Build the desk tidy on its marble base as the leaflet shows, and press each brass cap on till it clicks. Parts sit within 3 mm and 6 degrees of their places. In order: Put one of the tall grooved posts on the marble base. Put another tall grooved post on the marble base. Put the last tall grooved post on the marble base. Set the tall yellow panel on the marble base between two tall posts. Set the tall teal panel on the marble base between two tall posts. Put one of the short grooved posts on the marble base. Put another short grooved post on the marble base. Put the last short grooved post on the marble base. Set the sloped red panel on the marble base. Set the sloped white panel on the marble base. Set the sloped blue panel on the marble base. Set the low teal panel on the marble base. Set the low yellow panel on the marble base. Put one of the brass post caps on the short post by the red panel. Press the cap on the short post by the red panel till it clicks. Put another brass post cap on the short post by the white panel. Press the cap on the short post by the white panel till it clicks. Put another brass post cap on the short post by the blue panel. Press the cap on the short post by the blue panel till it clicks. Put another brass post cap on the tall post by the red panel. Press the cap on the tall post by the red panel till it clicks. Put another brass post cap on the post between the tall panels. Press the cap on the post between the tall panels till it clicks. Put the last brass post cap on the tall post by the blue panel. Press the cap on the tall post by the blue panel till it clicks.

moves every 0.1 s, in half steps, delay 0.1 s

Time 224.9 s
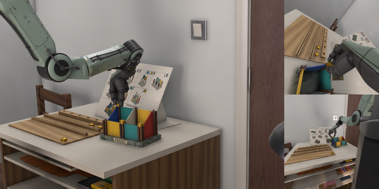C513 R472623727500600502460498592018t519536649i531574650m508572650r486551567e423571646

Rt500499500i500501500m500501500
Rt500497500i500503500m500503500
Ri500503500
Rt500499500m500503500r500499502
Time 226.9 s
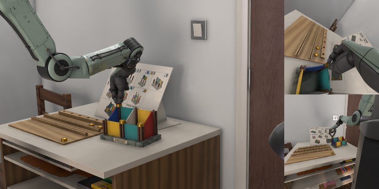C513 R473621727500600503460498592000t520550646i530567649m508562647r486548575e423571646

R499546498
R499554498i501500500r500501500
R499554498
R499554498497500503500
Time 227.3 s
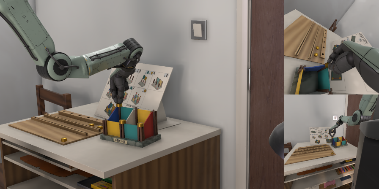C513 R473621727501600504460497592000t519550646i530567649m508564648r486549572e423570647

Rr500500501
hold
hold
R498526499t500497501m500502501r500500501
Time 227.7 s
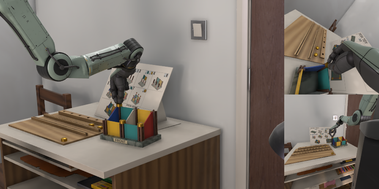C513 R473621727500600504460496592000t520550646i530567649m508564648r486550574e424570647

R498502499t500494502i500502501m500505502r500499503
R500496500t500489502i500507501m501510502r500499505
R499496498t500486502i501511501m501515502r500499505
Rt500488501i500511500m501516502
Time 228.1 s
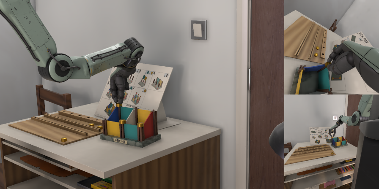C513 R473621728499600502460497592004t520545647i531570650m508567648r486549576e423571646

Rm500513502
Ri500503500m500505500
Rm500499500
R501514502
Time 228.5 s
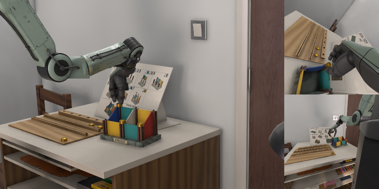C513 R472620727499600503460497592029t520533648i531580650m508583650r486548580e423571646

R498522501t500502500i500499500
R498516501t500504500i500495500m500496500
Rm500494500
Rt499503500i500495500
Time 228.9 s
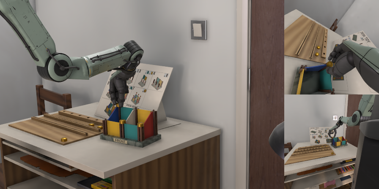C513 R472623727499600502460497592024t520535648i531578650m508579650r486548580e423571646

R500500500t499503500i500495500m500494500
Rt500498500i499500500m500494500
Rt500503499i499499499m500498499
Rt501511497i499496498m499497497r500500497
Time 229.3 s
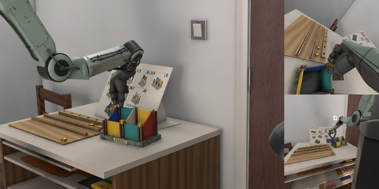C513 R472623727499600503460497592020t519534649i531575650m509573651r486548580e423571646

Rt501515496i499494498m499497497r500500496
Rt501511497i500496499
Rt501511498i499494499m500495499r500500497
Rr500500497
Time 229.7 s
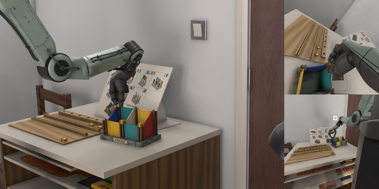C513 R472623727499600502460497592017t519538648i531575650m508574649r486548576e423571646

Rt502510497r500500497
Rt502511497i499494498m500495498r500501497
Rr500501497
hold
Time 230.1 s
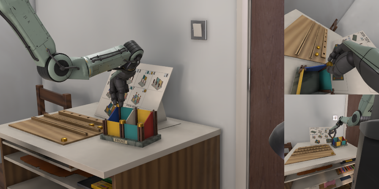C513 R472623727499600503460497592017t520537648i531574650m508573650r486549572e423571646

Rr500501497
R500498500
R500490500
R500476500r500502498
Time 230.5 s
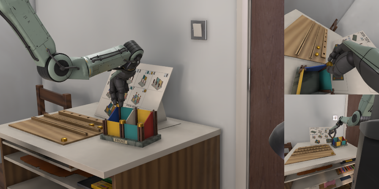C513 R472623727499600502460497592017t520537648i531574650m508573650r486550569e423571646

R499458498
R496442495
R490442486
R480452472t502513497i499493498
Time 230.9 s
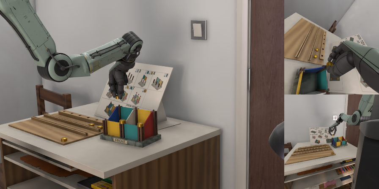C513 R472613727500600503460497592017t520537648i531574650m508573650r486552567e423571646

R464476454t502514496i499492498m500494498
R452500441t502516495i499491497m500493497
R444522428
R441532425t502517495i498490497m499492497
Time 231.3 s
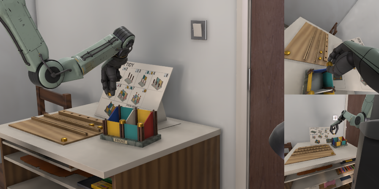C513 R463609716500600503460497592016t520538648i531574650m508573650r486552567e416575640

R451538437
R465544458501500502500
R489550484
R509554508
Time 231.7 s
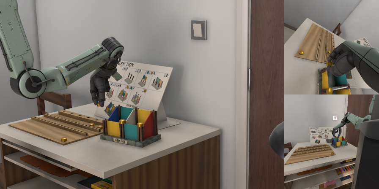C513 R454618704499600504460496592016t520538648i531574650m508573650r486552567e403581629

R521552523
R523544529
R516528520
R507516510
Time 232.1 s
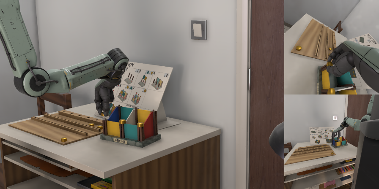C513 R458629709499600503460497592016t520538648i531574650m508573650r486552567e406580631

R503506503
hold
hold
hold
R500500500
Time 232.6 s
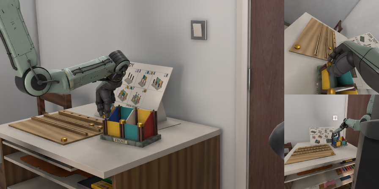C513 R459630709499600503460497592016t520538648i531574650m508573650r486552567e407580631

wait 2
R500502500
R500506500502500501500
R500510500
R500510500
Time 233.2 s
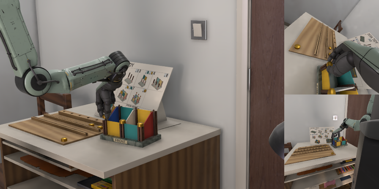C513 R459631709499600504460496592016t520538648i531574650m508573650r486552567e407580631

R500506500
hold
hold
hold
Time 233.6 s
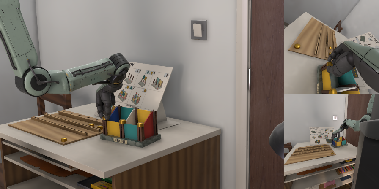C513 R459632709498600504460495592016t520538648i531574650m508573650r486552567e407580631

Ri498489496
hold
hold
R500502500
R500506500t502513496i499492497m500495498
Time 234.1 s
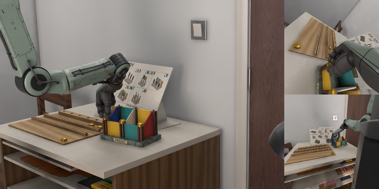C513 R459632709498600504460495592016t519538648i531573650m508573650r486552567e407580631

Rt501504499i500497499m500498499
Rt500499500i500501500m500501500
hold
Ri499501500m500501500
Rt500499500i500501500m500501500
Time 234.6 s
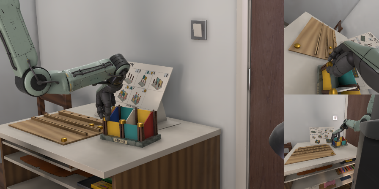C513 R459633709498600504460495592020t519536648i531575650m508574650r486552567e407580631

Rt500498500i500502500m500502500
Ri500502500m500503500
R500498500t500502500i500499500m501499500r500496513
R499492498i500499500m500499500
R501486498t501510498i499496499m500495498r500498508
R501488498t500502500i500498500m500499500r500500503
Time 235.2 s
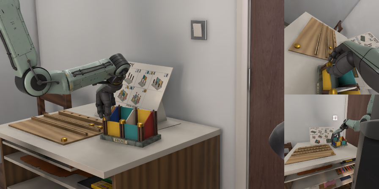C513 R459632709498600504460495592021t519536649i531576650m508575650r487548577e407580631

Rt500503500i500499500m500499500
R500500500t501507498i500497499m500497499r500500498
Rt501509497i499496499m500495498r500500496
Rt500498501i500501501m500500501r500500501
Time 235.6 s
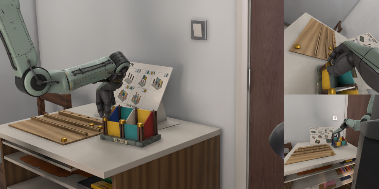C513 R459631709498600504460495592013t520541648i530573649m508573649r486548579e407580631

Rt499493502i501499501m500502501
Ri501498501
Rt500499500i501500500m501500500
Rt501508498i499498499m500496499r500500498
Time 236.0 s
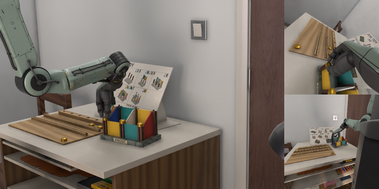C513 R459631709498600504460495592014t520539648i531571650m508573650r486548580e407580631

Rt500501500i500498500m500499500r500501500
Rt500503501m500497501r500500501
Rt500501500i499500500m500498499r500500501
Rt500504499i499500499r500500497
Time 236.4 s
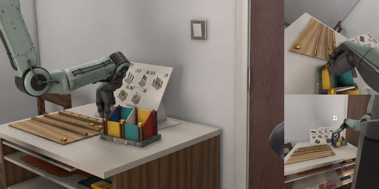C513 R459631709498600504460495592010t520541648i531569650m508572650r486549579e407580631

R500502500t500506498i499497499m499495498
R500510500r500500496
R500518500i500497500r500500497
R499526498m500496499r500501497
